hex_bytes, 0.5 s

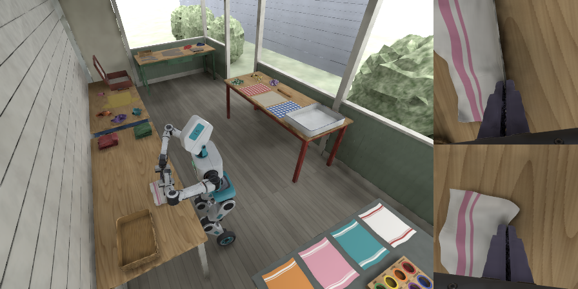R -577 1467 1282, -21 97 -14, 90 24 36, 2. L -517 1466 1129, -25 97 -4, 90 24 36, 3. Base. Camera 1506, -3 64 77, 100 5 0

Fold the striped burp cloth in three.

8077F88037A57F5809D3C8037FD8057B27FB801D47800800800
